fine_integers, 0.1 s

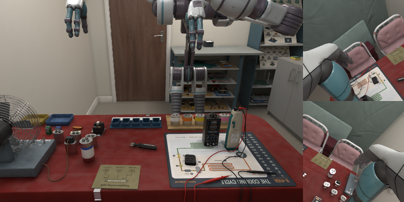R 534 -574 517, 0 0 -100, 100 0 0, 119, tips 21 -14 152, 30 130 154, 6 130 155. L 596 -84 476, 0 0 -100, -100 0 0, 119, tips 22 14 152, 30 -130 154, 6 -130 154. Base. Camera 1512 -224 600, -92 -3 -39, -3 100 -1
53377,-57352,51724,22207,22219,97,11900,2130,-1356,15192,2995,12957,15361,575,13026,15452,59584,-8400,47617,-22199,22218,40,11900,2151,1353,15194,2992,-12969,15357,582,-13017,15447,0,0,0

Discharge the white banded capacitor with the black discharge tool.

53286,-57399,51760,22208,22223,85,11900,2125,-1353,15192,2996,12954,15362,572,13023,15453,59496,-8446,47688,-22190,22205,15,11900,2151,1353,15194,2992,-12969,15357,582,-13017,15447,3404,-2851,-764
